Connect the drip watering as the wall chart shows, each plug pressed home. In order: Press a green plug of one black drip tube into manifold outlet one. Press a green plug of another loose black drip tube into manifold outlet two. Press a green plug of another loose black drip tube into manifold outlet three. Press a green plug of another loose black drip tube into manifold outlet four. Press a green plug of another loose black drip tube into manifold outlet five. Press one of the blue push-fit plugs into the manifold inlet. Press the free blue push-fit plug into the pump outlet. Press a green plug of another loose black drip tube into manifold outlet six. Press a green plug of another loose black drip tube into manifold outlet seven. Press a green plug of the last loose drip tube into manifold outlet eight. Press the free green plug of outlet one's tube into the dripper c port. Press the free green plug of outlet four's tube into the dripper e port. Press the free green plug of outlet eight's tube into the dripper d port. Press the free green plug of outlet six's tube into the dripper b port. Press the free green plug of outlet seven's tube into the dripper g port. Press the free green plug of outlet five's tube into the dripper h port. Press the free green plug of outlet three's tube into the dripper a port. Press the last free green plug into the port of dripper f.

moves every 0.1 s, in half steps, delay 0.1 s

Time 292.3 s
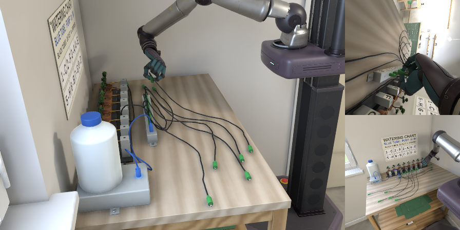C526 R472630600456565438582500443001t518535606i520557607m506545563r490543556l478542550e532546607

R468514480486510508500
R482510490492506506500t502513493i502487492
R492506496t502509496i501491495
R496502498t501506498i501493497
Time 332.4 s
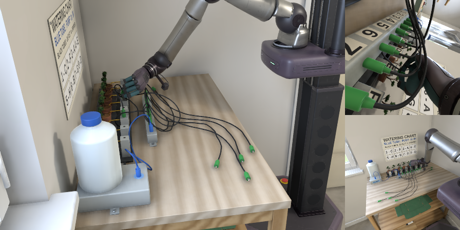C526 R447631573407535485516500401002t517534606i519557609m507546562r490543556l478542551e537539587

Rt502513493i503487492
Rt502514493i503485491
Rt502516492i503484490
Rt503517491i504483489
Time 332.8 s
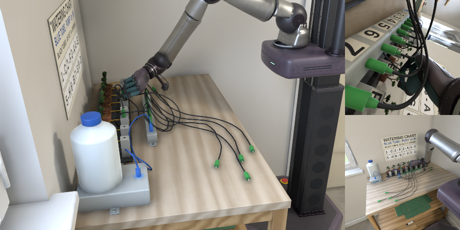C526 R447631573408535484516499401001t517535606i519557608m507546562r490543556l478542551e536540587

R502508506t503520489i504480487
R502516510500504500500t504525483i505476481
R500522514500510500500i506475481
R500528514500518500500
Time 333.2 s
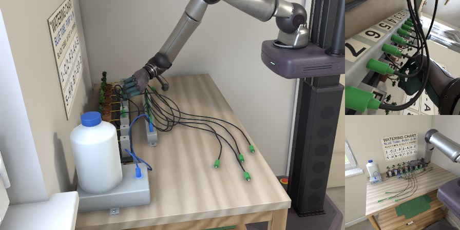C526 R447632574407534486514499401001t516536605i518557608m507546562r490543556l478542551e536540587

R502530514502528500500
R504532514502540498500i506474480
R504528514502548498500
R506526516504538498500
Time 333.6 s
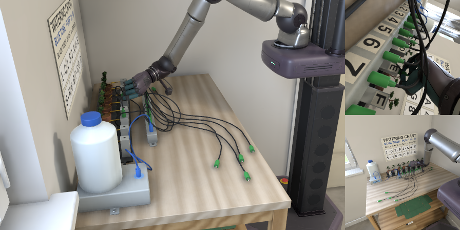C526 R447633574406534504494498400000t515537605i518558608m507546562r490543556l478542551e538539583

R504526516
hold
hold
hold
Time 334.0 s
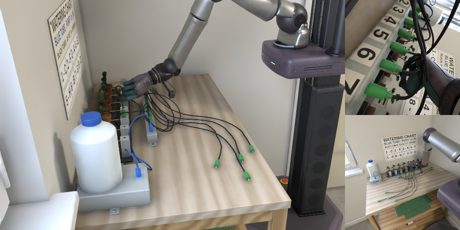C526 R447634575407534512486498401000t514537605i518559608m507546562r490543556l478542551e539538581

R502506500t507521486i506476483m500499501r500499501
R500492490t505510496i503487492m500499505r500498503l501498502
R500488488502502498500t504497501i500501498m500499507r500499505l501499505
R500490490t502492501i499508500m500497509r500498506l501498505
R502492494t501492501i499509501m500500504r500499504
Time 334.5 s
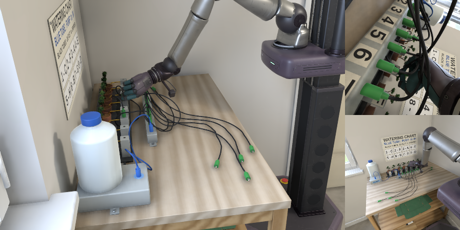C526 R447633574407535514485499401002t517534606i518558607m507544568r490542560l478540554e540536581

R508496494t500493501i499508502m500500502r500500502
R518496498i500502500m499501503r500500502l500500502
R530492498t500500499r500500502
R536486498t500502500i500499500m500500503r500500502
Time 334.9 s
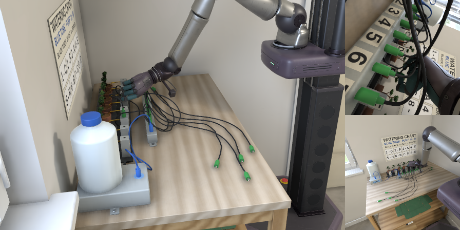C526 R448632573407535514485499401014t517526607i518566608m506543573r490541563l478539557e541534579

R538480496r500500502l500500502
R528484498t500502500
hold
Rr500499501
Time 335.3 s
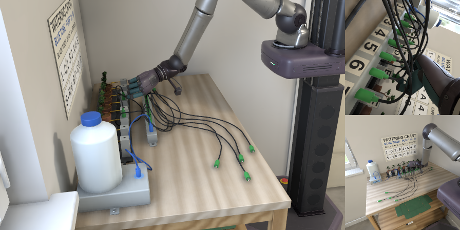C526 R454630572407535514485499401011t518528607i517566608m506543574r490541565l478539559e544531578

hold
hold
hold
R510472498
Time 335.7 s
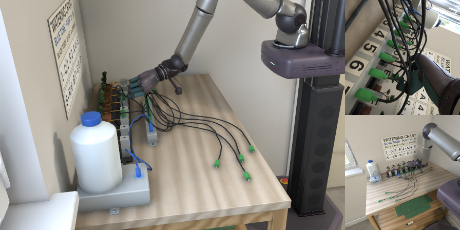C526 R454629572407535514485499401011t517529606i517566608m506543574r490540566l478539559e544531578

R522446492500500498500
R554418473498500482500
R586412455496500462500
R611424437491500446500
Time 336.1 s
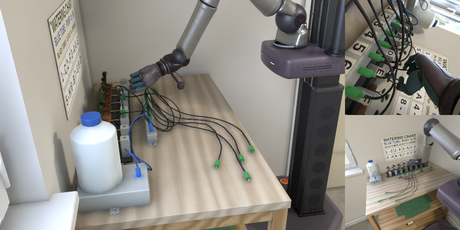C526 R459620569409540514485500401011t517529606i517566608m506543574r490540566l478540559e554517579

R625448427491502440500
R629474423489510438500
R629490421487522436500
R629502421485534438500
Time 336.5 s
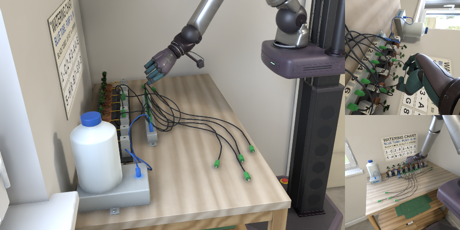C526 R482613555430570513481499402011t517529606i517566608m506543574r490540566l478540559e571500584

R625508423483542442500
R623516425479548446500
R619522429477552448500
R617528429474556452500
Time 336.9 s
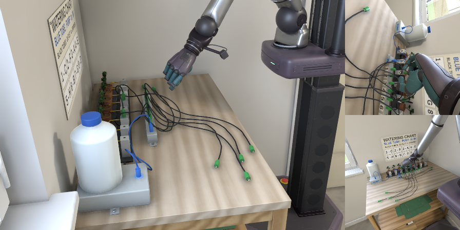C526 R504616542462591517456499410011t517529606i517566608m506543574r490540566l478540559e580496582

R613532433472558456500
R611536433468558462500
R611540435466558466500
R611546435464558468500
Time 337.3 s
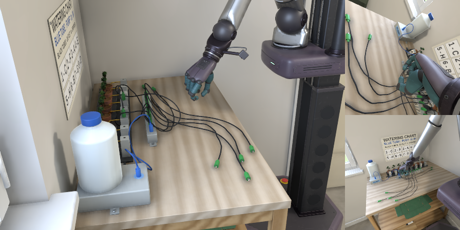C526 R525622528492599507428499431011t517529606i517566608m506543574r490540566l478540559e589497571

R611552435462560472500
R611558435458560476500
R611564437458560482500
R601566443462554486500e563558405
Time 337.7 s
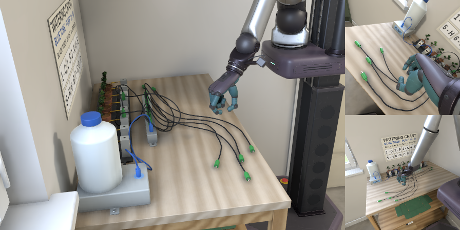C526 R546632515507598483408500461011t517529606i517566608m506543574r490540566l478540559e598503556

R589566449468544490500e559564411
R570558461478530494500
R550546473486516498500
R528526486
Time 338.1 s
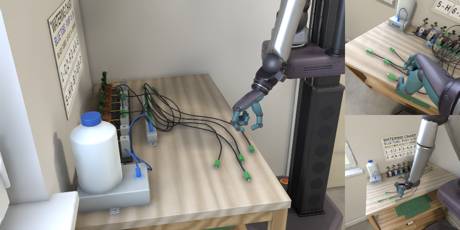C526 R560643505505593464401500486011t517529606i517566608m506543574r490540566l478540559e607513542

hold
hold
hold
hold
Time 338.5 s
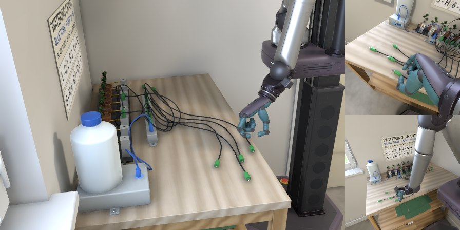C526 R563645504505592462401500487011t517529606i517566608m506543574r490540566l478540559e608514541

hold
hold
R500500500
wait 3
R494510494500510500500
R488522488500522500500
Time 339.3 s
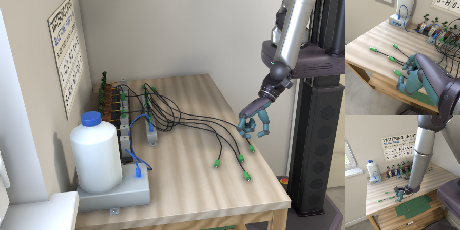C526 R563645503505592462401500487011t517529606i517566608m506543574r490540566l478540559e608515540

R488534484500526500500
R492540488500524500500t500504500i500495500
R494538494500516500500
R498532498t500504500i501495500
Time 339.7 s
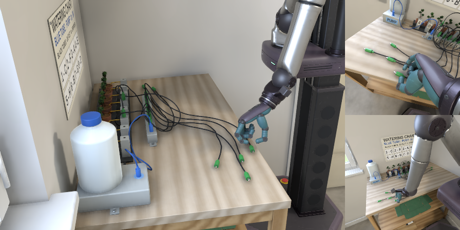C526 R560651501499592462400500502008t517530607i518564608m507543574r490540566l478540559e614522534

R498522502i501495500
R500514502t500502500i501495500
Rt500501500i500495500
Rt500507496i501492495m500500498r500500498l501500499
